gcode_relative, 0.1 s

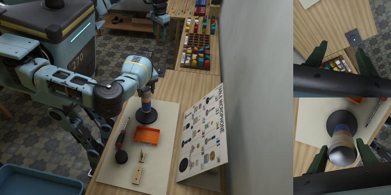R 393 9 197, 0 -1 -100, -81 -59 1, 60. L 399 305 365, 1 0 -100, -77 63 -1, 62. Base. Camera 582 -687 889, -18 68 -71, 97 24 -2

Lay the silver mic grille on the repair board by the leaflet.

T1 G91 G1 X-0.3 Y0.3 Z-0.3 A-0.2 B-0.1 C-12.5 S59.7
